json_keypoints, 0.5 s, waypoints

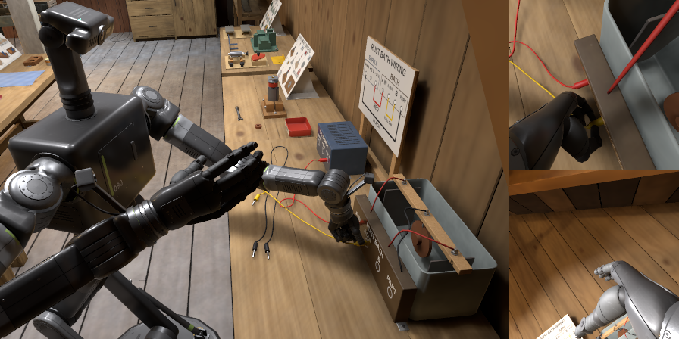R 404 -179 522, 25 96 9, 86 -26 43, 96, tips 15 -12 123, 21 106 124, 4 106 125, -13 107 122, -28 104 102. L 657 171 47, 55 -40 -73, 27 -74 61, 1, tips 17 -35 107, 19 -57 109, 6 -45 64, -10 -43 57, -22 -42 52. Base. Camera 596 -674 840, -23 80 -55, 97 26 -3
{"right": {"points": [374.2, -294.9, 511.2, 354.0, -163.9, 497.3, 454.2, -194.6, 547.0], "thumb": [15.0, -12.0, 123.1], "index": [21.1, 105.6, 124.2], "middle": [4.0, 106.3, 125.3], "ring": [-12.5, 106.7, 121.6], "little": [-28.1, 104.4, 102.2]}, "left": {"points": [590.6, 218.6, 135.3, 659.7, 162.7, 54.0, 653.9, 178.5, 41.0], "thumb": [17.1, -34.5, 106.6], "index": [18.8, -56.8, 108.9], "middle": [6.4, -44.9, 63.6], "ring": [-10.1, -43.0, 56.7], "little": [-21.9, -41.5, 51.8]}, "base": [0.0, 0.0, 0.000]}

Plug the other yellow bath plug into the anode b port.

{"right": {"points": [373.8, -295.1, 511.3, 353.6, -164.1, 497.4, 453.8, -194.7, 547.1]}, "left": {"points": [591.0, 218.5, 134.9, 662.3, 156.6, 58.5, 652.1, 184.4, 35.6], "thumb": [17.1, -24.9, 106.0], "index": [16.8, -70.0, 107.6], "middle": [6.4, -43.2, 74.5], "ring": [-10.0, -41.3, 64.5], "little": [-21.6, -39.8, 57.9]}, "base": [-0.1, 0.0, 0.000]}
